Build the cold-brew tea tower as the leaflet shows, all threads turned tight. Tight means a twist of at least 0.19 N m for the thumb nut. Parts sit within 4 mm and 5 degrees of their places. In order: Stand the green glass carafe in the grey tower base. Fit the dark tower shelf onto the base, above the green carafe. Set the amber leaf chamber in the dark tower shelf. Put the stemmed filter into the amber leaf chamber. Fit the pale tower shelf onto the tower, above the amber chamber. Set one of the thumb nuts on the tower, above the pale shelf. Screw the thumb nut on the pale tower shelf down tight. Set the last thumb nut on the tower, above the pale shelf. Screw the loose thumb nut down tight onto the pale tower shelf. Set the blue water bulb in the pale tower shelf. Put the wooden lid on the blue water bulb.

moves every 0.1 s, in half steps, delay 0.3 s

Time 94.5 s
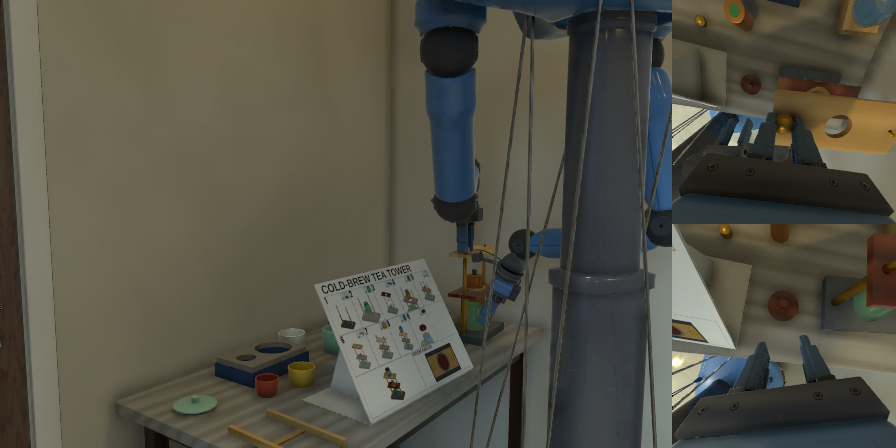C507 R597613635465589529536484592044e678542569 L593574672500600499572500569025e571532598

L501504502500582500500
L501504502500578500500
L501504502500548500500
L501504502500518500500
hold
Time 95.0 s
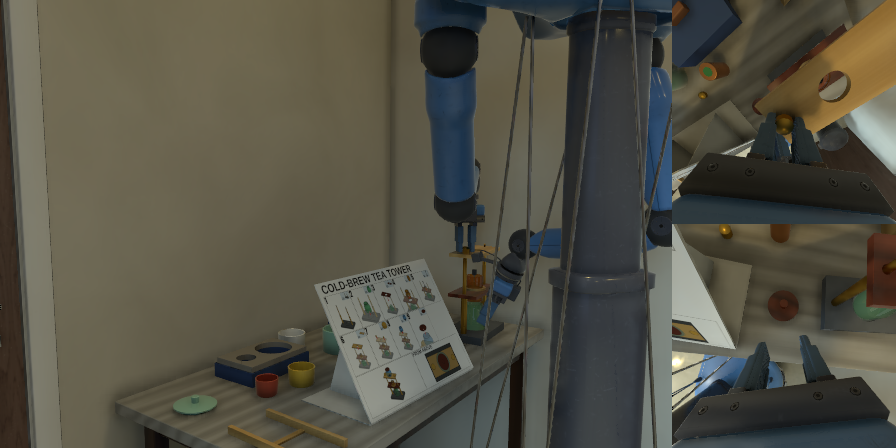C507 R597613635465589529536484592044e678542569 L593574672500600499600500507025e571532598

hold
L501500502500500500510
hold
hold
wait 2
L500500500
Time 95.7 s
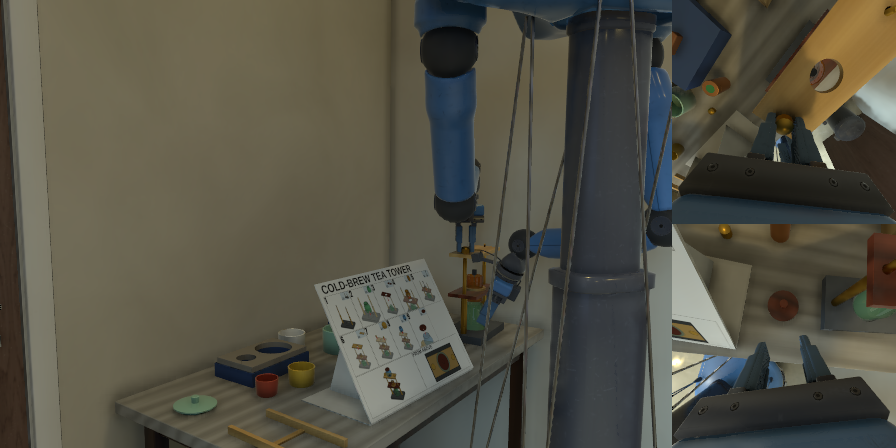C507 R597613635465589529536484592044e678542569 L593574672500600499600500492025e571532598

L500500500500492500500
L499502498500450500500
L499502498500406500500
L500500500500386500500
L500500500500382500500
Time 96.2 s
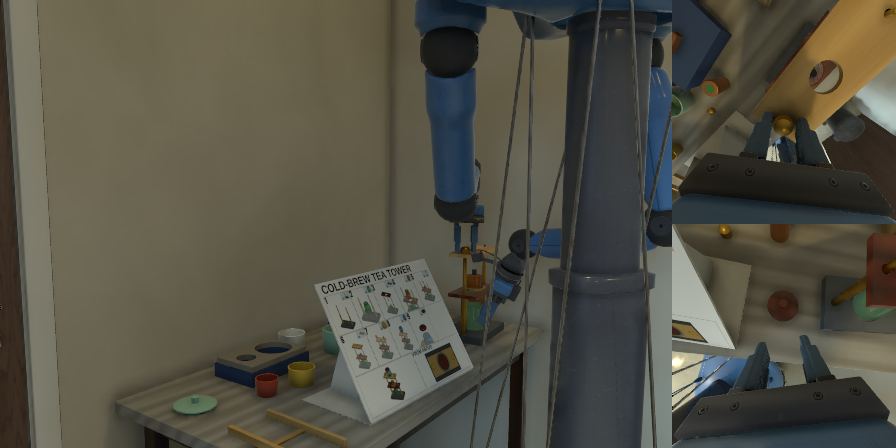C507 R597613635465589529536484592044e678542569 L593574673500600499600500494035e571532598

L500500500500382500500
L500500500500384500500
L500500500500384500500
L502500499500382500500
L502498499500382500500
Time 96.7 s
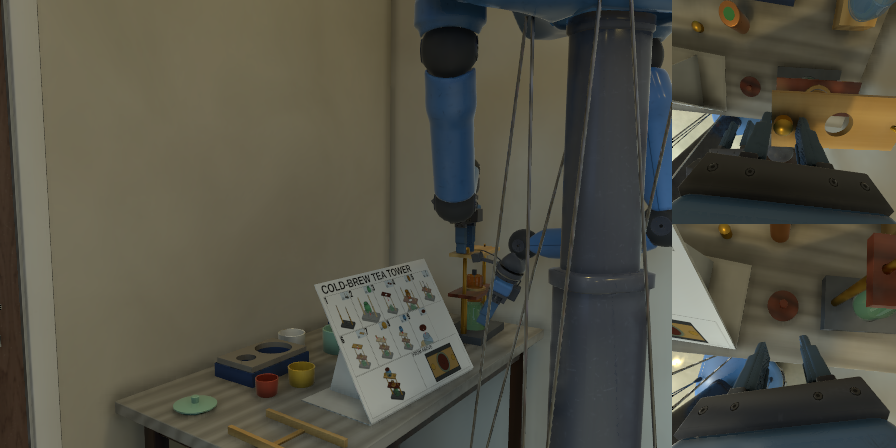C507 R597613635465589529536484592044e678542569 L593574673501600500557500582035e571533598

L499498498500384500500
L499500498498382501500
L500500500500382500500
L500500500500384500500
L500500500500384500500
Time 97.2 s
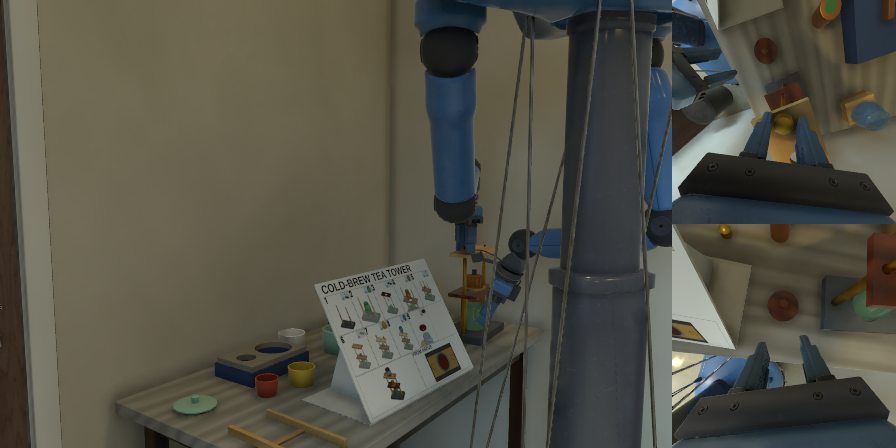C507 R597613635465589529536484592044e678542569 L593574673500600501451499587035e571533597

L500500500500382500500
L500500500500382500500
L500498500500382500500
L500498500500384500500
L500498500502384499500
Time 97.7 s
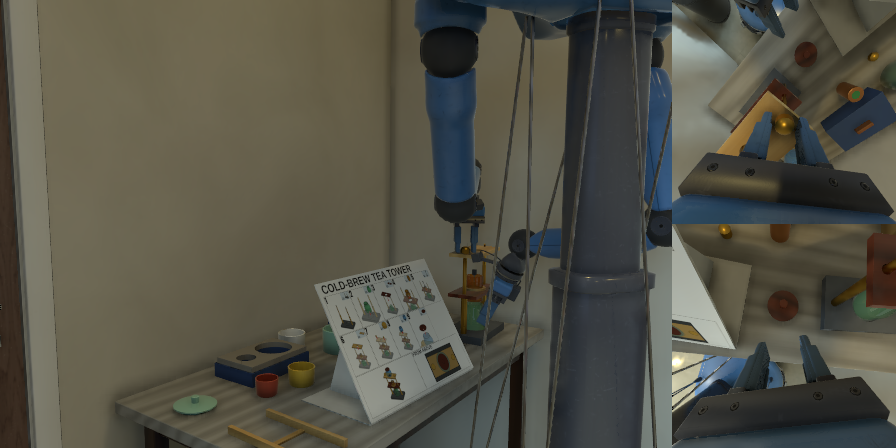C507 R597613635465589529536484592044e678542569 L593574673499600501400499493035e571533597

L500500500502382499500
L499500498500382500500
L499500498500390500479
L500498500500432500500
hold
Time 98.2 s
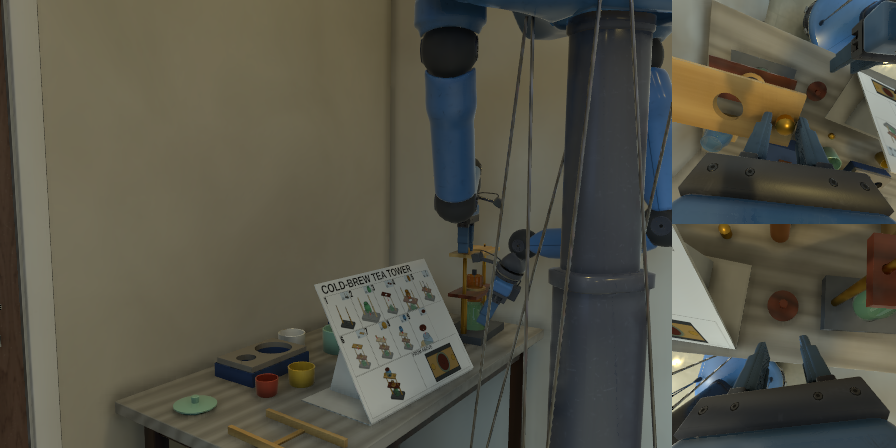C507 R597613635465589529536484592044e678542569 L593574673499600500463500407035e571533598

hold
hold
hold
L500500503500508500500
L500500503502550499500
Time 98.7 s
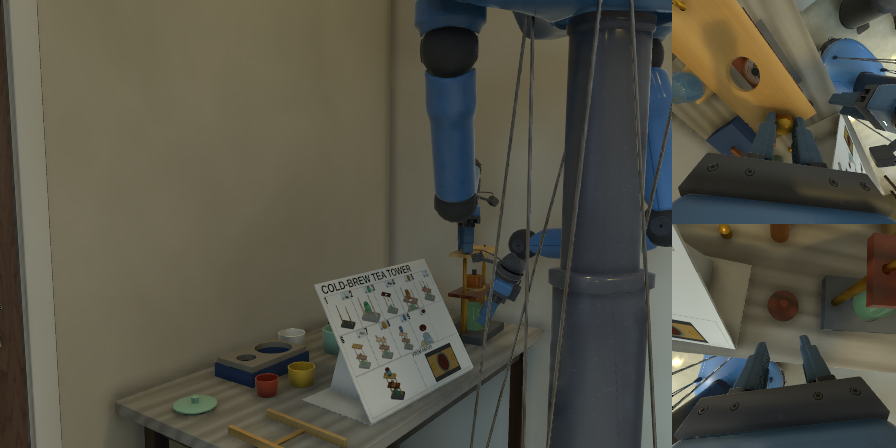C507 R597613635465589529536484592044e678542569 L593574672499600499515499401025e571533598

L500500503502594499500
L500500503500614500500
L500500503500618500500
L500500503500618500500
L500500503500618500500
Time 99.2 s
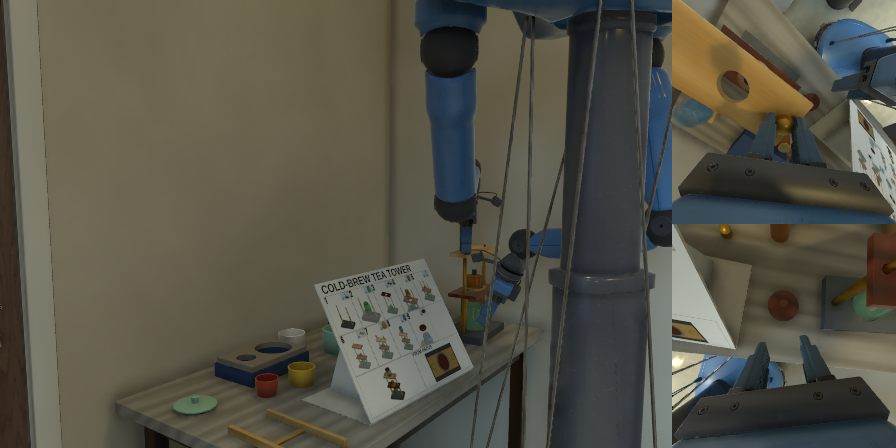C507 R597613635465589529536484592044e678542569 L593574672500600500478500402025e571533598

L500500503502620499500
L500500503502620499500
L500500503500618500500
L500500503500618500500
L501500502502618499500
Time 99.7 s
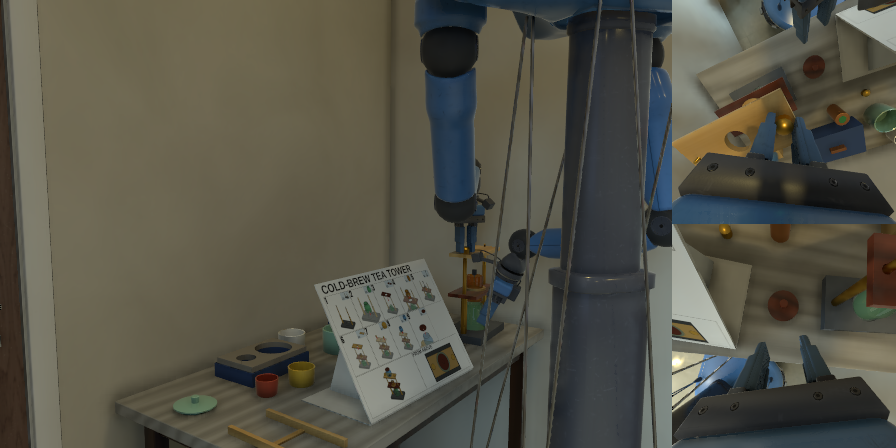C507 R597613635465589529536484592044e678542569 L593574672500600500403500477025e571533598

L501500502502618499500
L501500502502620499500
L501500502500620500500
L501500502500618500500
L501500502500618500500
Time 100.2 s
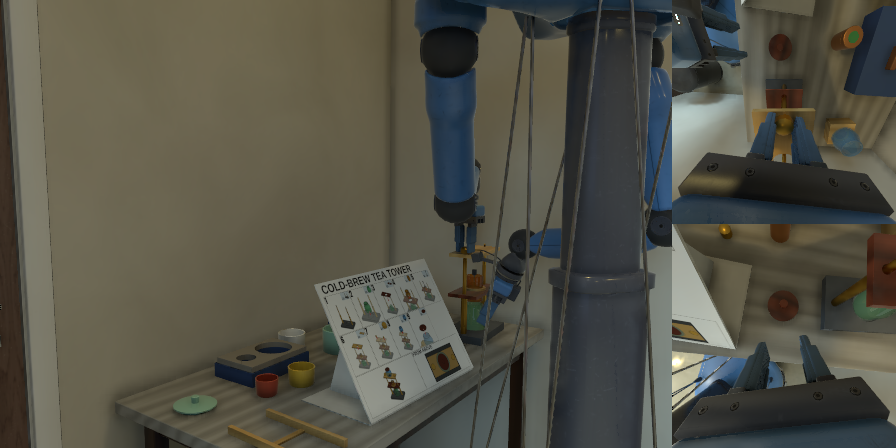C507 R597613635465589529536484592044e678542569 L593574672500600500437500577025e571533597

L501500502502620499500
L501500502502620499500
L501500502500618500500
L501500502500618500500
L501500502500618500500
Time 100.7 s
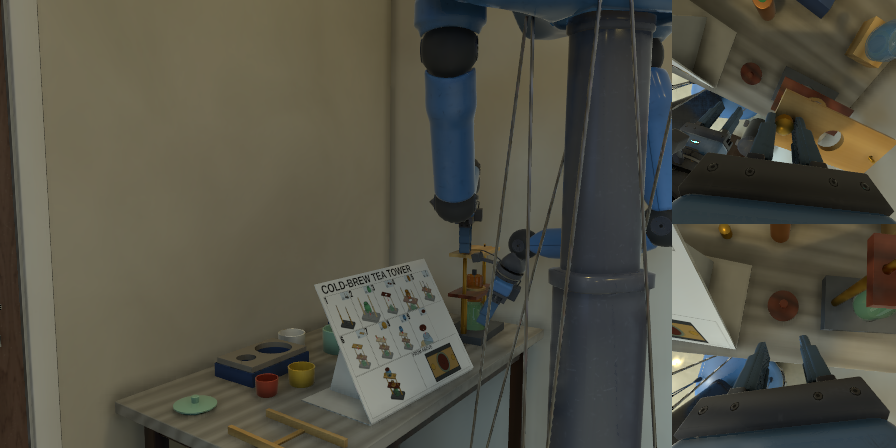C507 R597613635465589529536484592044e678542569 L593574672500600500543500590025e571533598

L501500502500608500500
L501500502500566500500
L501500502502524499500
hold
hold
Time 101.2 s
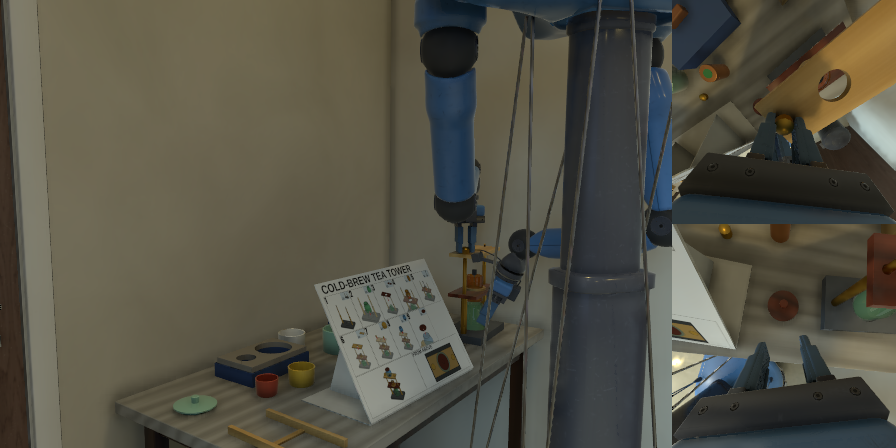C507 R597613635465589529536484592044e678542569 L593574672500600499600500502025e571533598

L501500502500498500510
hold
hold
hold
L500500500500492500500
L499500498500450500500
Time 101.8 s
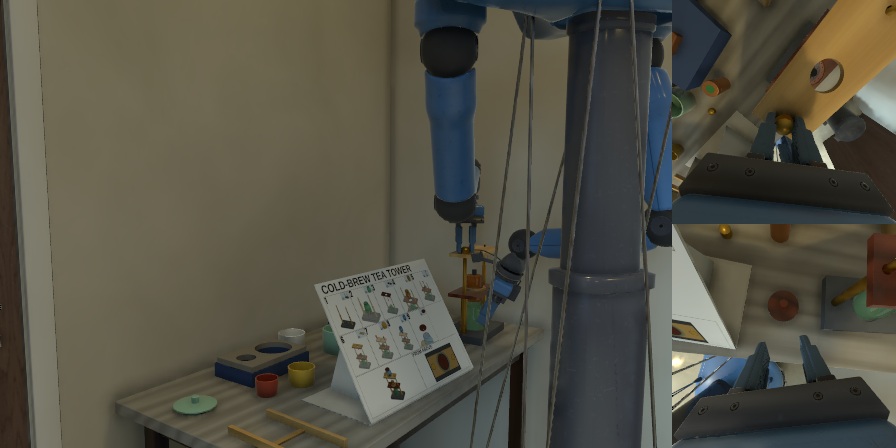C507 R597613635465589529536484592044e678542569 L593574672500600499600500492028e571533598

L499500498500406500500
L499500498500386500500
L500500500500382500500
L500498500500384500500
L502498499500384500500
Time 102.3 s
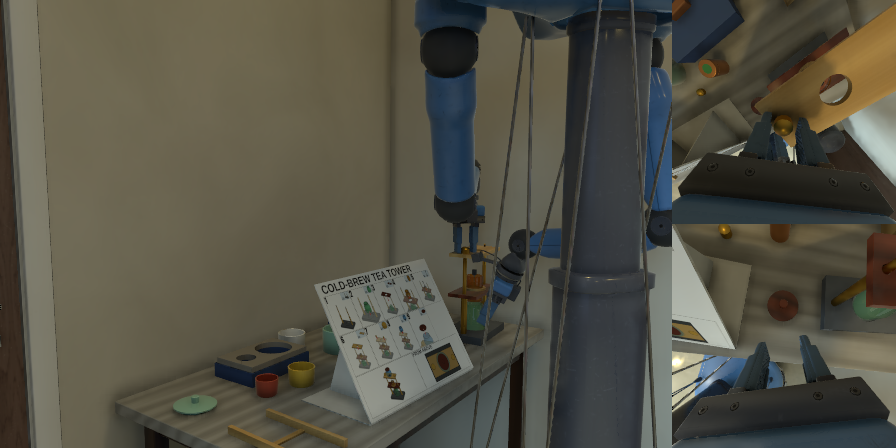C507 R597613635465589529536484592044e678542569 L593574673500600500596500529035e571533598

L502500499500382500500
L500500500500382500500
L500500500500382500500
L500500500500384500500
L500500500500384500500
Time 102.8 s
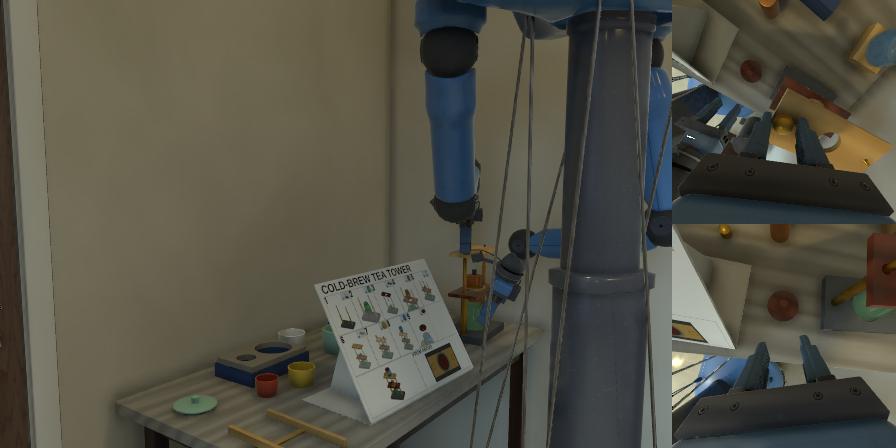C507 R597613635465589529536484592044e678542569 L593574673500600500516500599035e571533597

L499500498500382500500
L499498498500382500500
L500498500500384500500
L500498500500382500500
L500500500500382500500
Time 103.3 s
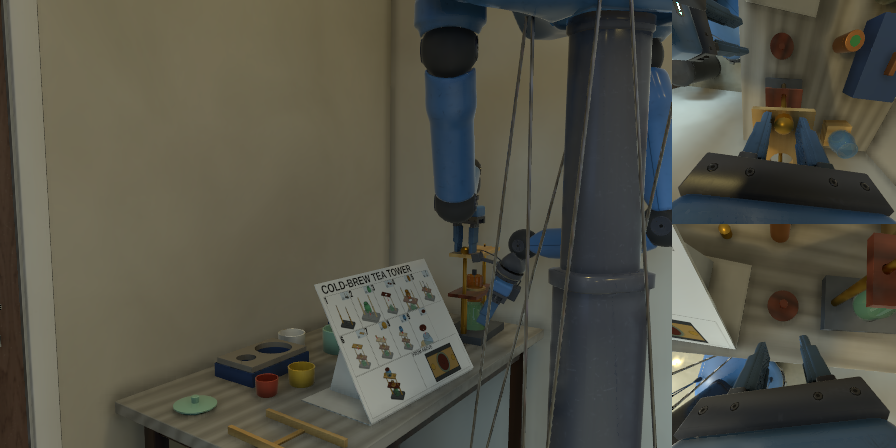C507 R597613635465589529536484592044e678542569 L593574672500600501412499547035e571533597

L500500500500384500500
L500500500500384500500
L500498500502382499500
L500498500502382499500
L499500498500382500500
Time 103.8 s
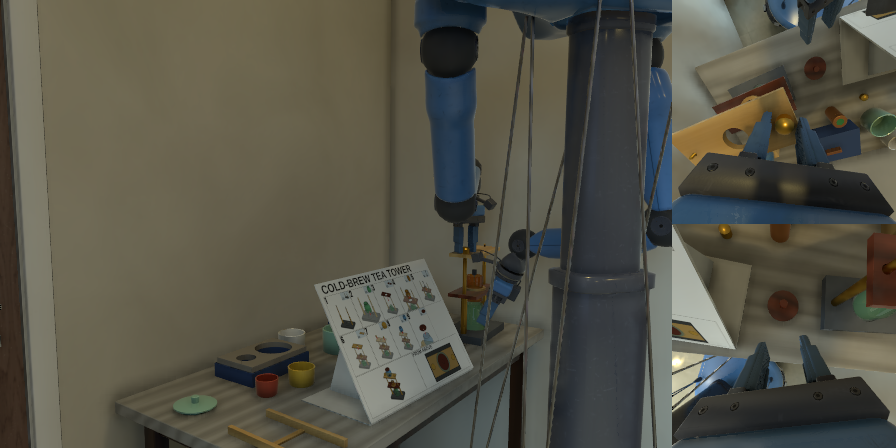C507 R597613635465589529536484592044e678542569 L593574672499600500413499451035e571533598

L500500500500390500479
L500498500500434500500
L500498500500478500500
hold
hold
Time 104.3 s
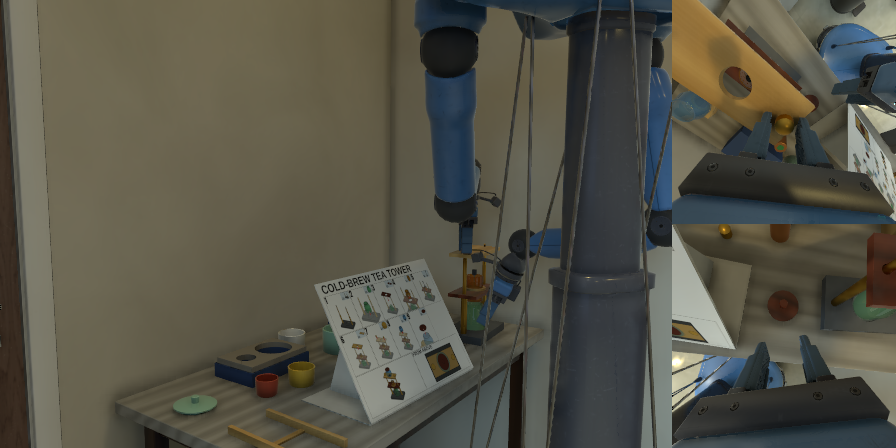C507 R597613635465589529536484592044e678542569 L593574672499600500505500400035e571533598

hold
hold
hold
L501500502500508500500
L501500502500550500500
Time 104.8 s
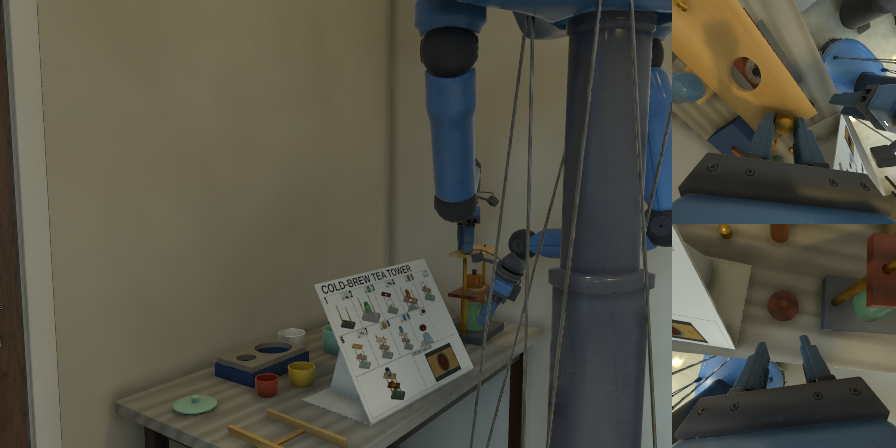C507 R597613635465589529536484592044e678542569 L593574672499600499515499401025e571533598

L501500502500594500500
L500500503500614500500
L500500503500618500500
L500500503500618500500
L500500503500620500500
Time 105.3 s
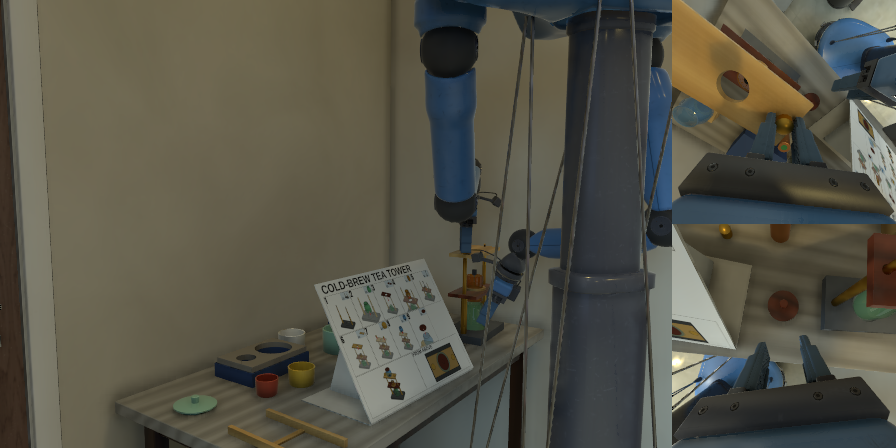C507 R597613635465589529536484592044e678542569 L593574672499600500479500402025e571533598

L500500503500620500500
L500500503500618500500
L501500502500618500500
L501500502500620500500
L501500502500620500500
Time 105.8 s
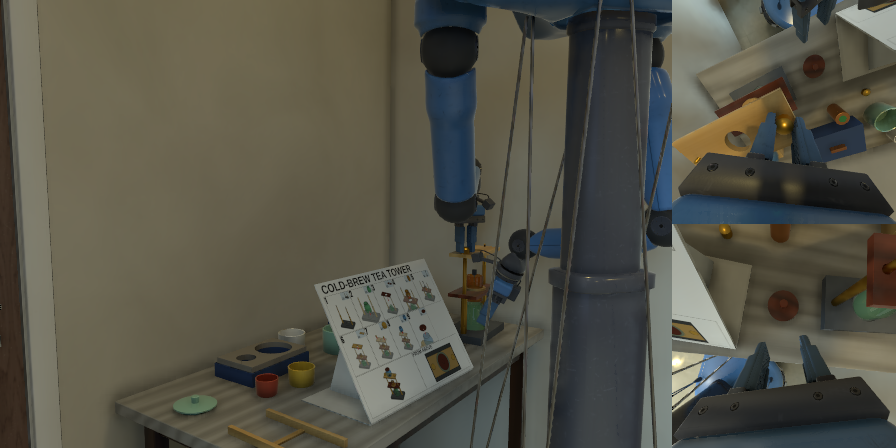C507 R597613635465589529536484592044e678542569 L593574672499600500403499477025e571533597

L501500502500618500500
L501500502500618500500
L501500502500620500500
L501500502499620498500
L501500502499620498500
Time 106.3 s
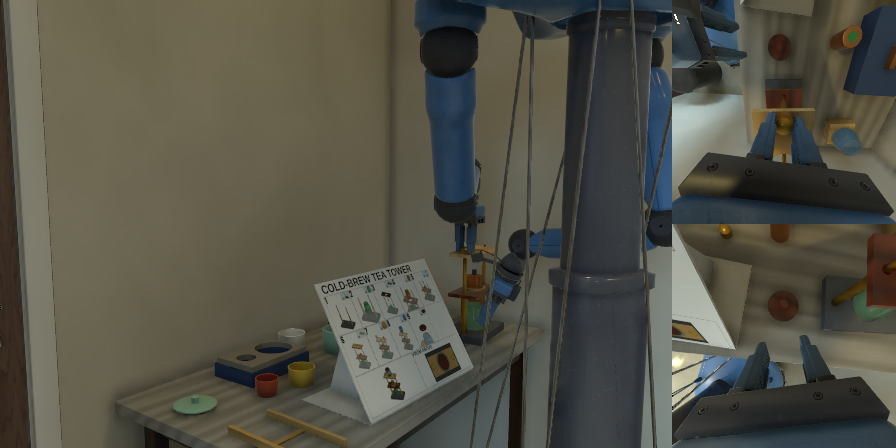C507 R597613635465589529536484592044e678542569 L593574672500600500437500578025e571533597

L501500502500618500500
L501500502500618500500
L501500502500620500500
L501500502500620500500
L501500502500618500500
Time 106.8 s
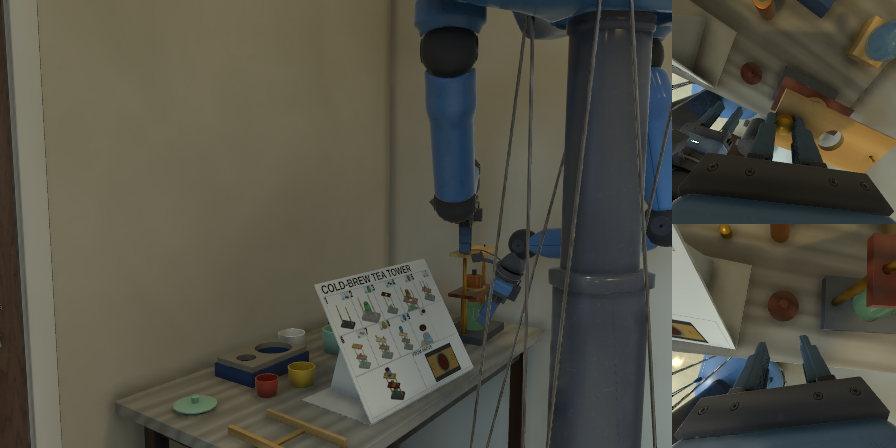C507 R597613635465589529536484592044e678542569 L593574672500600500552500585025e571533598

L501500502500610500500
L501500502500570500500
hold
hold
hold
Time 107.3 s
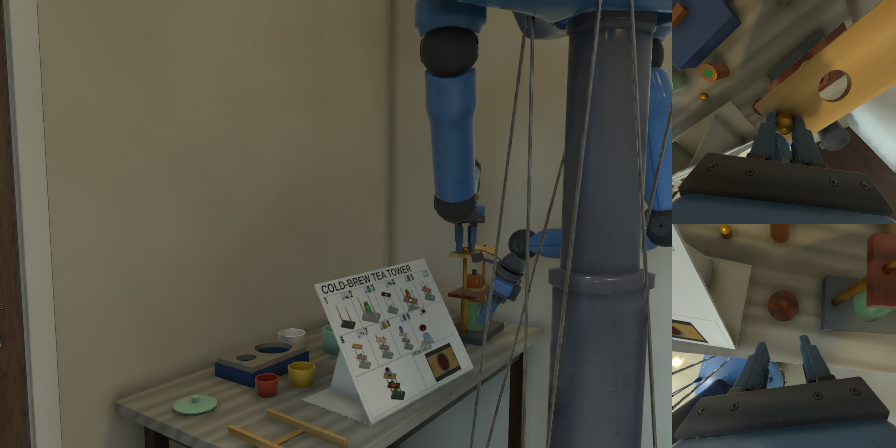C507 R597613635465589529536484592044e678542569 L593574672500600499600500497025e571533598

L501500502502502499510
hold
L501500502500500500500
hold
hold
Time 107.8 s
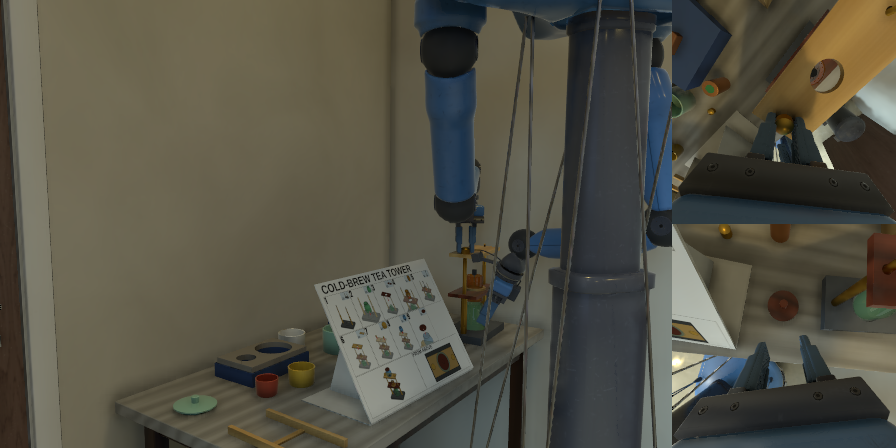C507 R597613635465589529536484592044e678542569 L593574672500600500600500492025e571533598

hold
L499500498500474500500
L499500498500428500500
L500500500500396500500
L500500500500386500500
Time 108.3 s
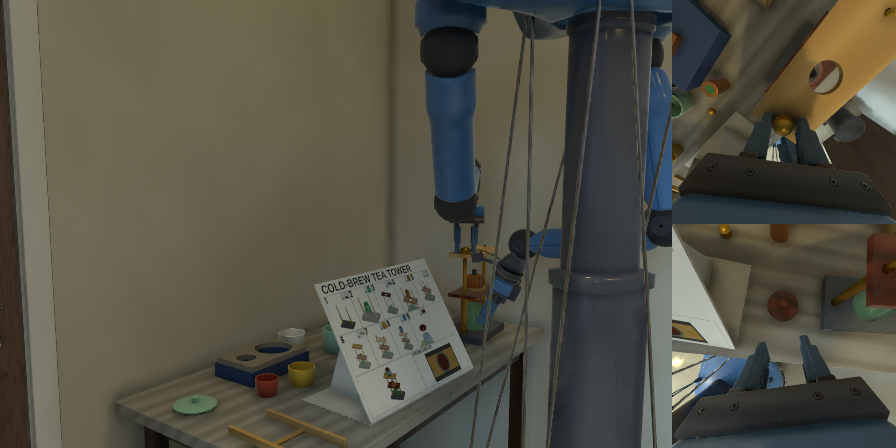C507 R597613635465589529536484592044e678542569 L593574673500600500600500495035e571533598

L500498500500386500500
L500498500500386500500
L500500500500386500500
L502500499500384500500
L500500497500384500500
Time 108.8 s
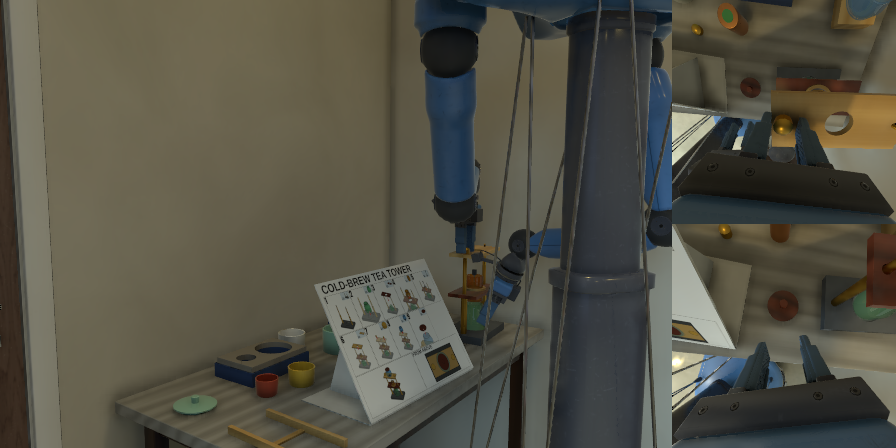C507 R597613635465589529536484592044e678542569 L593574673500600500559500581035e571533598

L499498498500386500500
L500500500500386500500
L500500500500386500500
L500500500500386500500
L500498500500386500500
